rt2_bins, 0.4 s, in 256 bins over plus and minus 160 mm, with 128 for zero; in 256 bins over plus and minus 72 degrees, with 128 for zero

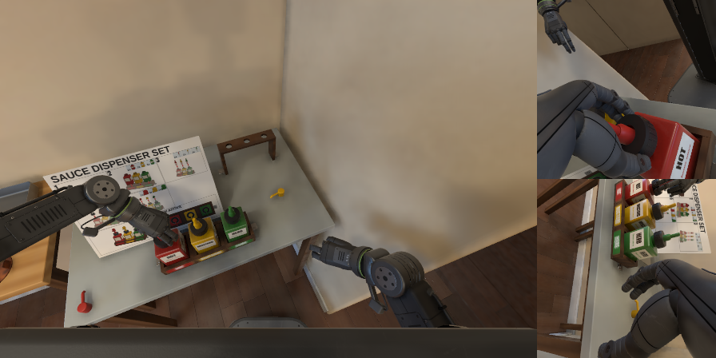R 313 -160 151, 40 -11 -91, 26 97 0, 62, tips 12 2 104, 20 77 105, 5 76 105, -8 34 55, -18 33 50. L 358 296 147, -1 0 -100, 28 96 0, 43, tips 13 -11 105, 21 -66 105, 6 -67 106, -8 -36 47, -18 -35 43. Base. Head 0 55. Camera 124 1 769, 57 0 -82, 0 -100 0

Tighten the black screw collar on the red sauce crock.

0 128 128 128 128 128 128 58 128 128 128 128 128 128 128 128 128 128 128 128 128 128 128 128 128 128 129 127 188 86 128 134 128 128 122 128 128 123 128 128 128 128 128 128 129 128 128 128 128 128
